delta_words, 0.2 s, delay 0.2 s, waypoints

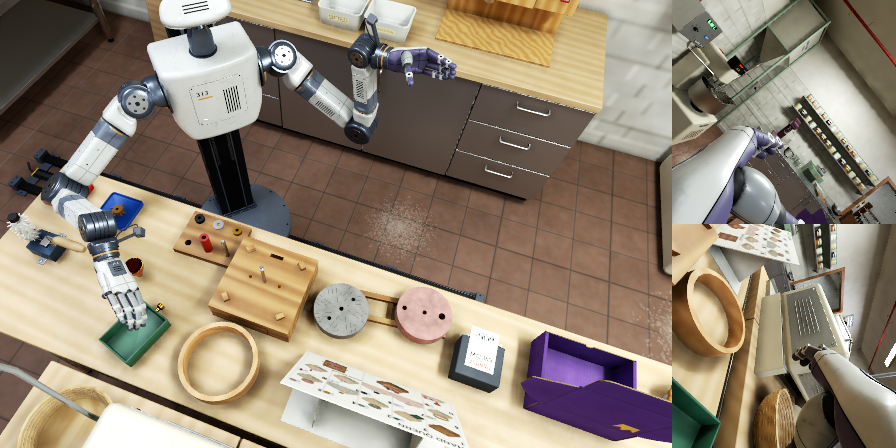R -484 1090 400, -18 76 -62, 78 -27 -56, 96, tips 15 -32 110, 21 125 111, 4 126 112, -13 127 109, -30 122 88. L 272 766 919, 35 -10 -93, -92 12 -36, 96, tips 15 12 123, 21 -106 124, 4 -106 125, -13 -107 122, -28 -104 102. Base. Camera 2134, 3 85 52, 100 -4 0

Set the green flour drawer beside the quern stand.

R left 9 down 81 away 28 tipaway 16 ccw 6 tipright 1t500501501i500500500m500500500l501500500 L right 0 B500500500
